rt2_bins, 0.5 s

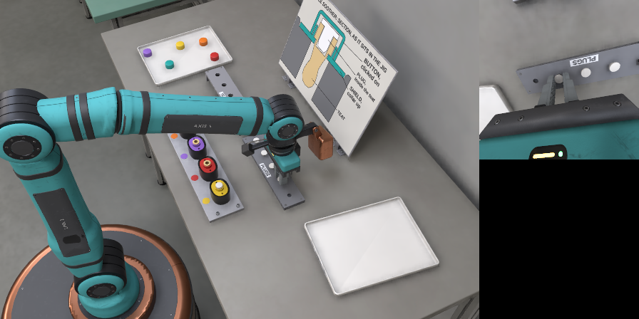R 585 56 881, 1 0 -100, -28 96 0, 16. Camera 407 -778 2003, 6 63 -78, 99 -13 -4

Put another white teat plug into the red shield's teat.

0 88 141 177 128 128 128 255
